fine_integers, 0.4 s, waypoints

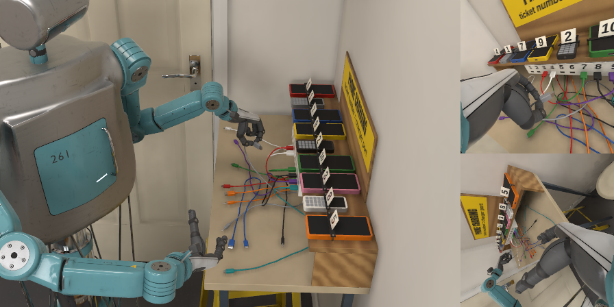R 432 125 201, -59 78 20, 35 48 -80, 96, tips 15 -12 123, 21 106 124, 4 106 125. L 209 566 121, 31 -2 -95, -9 -100 0, 0, tips 18 -36 107, 19 -54 109, 6 -45 64. Base. Camera 1120 -567 1072, -55 62 -56, 74 67 0
43216,12542,20084,-11020,-8052,350,9600,1507,-1202,12308,2118,10565,12424,407,10634,12532,20874,56598,12123,30885,-1379,4915,0,1750,-3568,10682,1935,-5381,10874,641,-4461,6398,0,0,0

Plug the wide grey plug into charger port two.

43249,12481,20082,-11010,-8050,346,9600,1500,-1198,12309,2123,10560,12426,403,10630,12534,19767,60165,11167,31212,3713,4951,46,1825,-4040,10427,2026,-4845,10544,641,-4474,6333,-1,-2,-2
